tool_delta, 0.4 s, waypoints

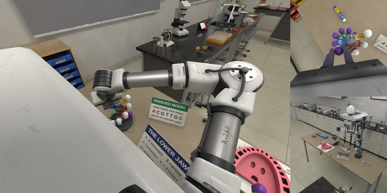R -176 435 422, -22 87 44, 90 1 43, 28. Base. Head 44 43. Camera 661, 0 68 73, 100 0 0

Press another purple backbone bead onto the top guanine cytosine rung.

R507488507500501500497 B500500500
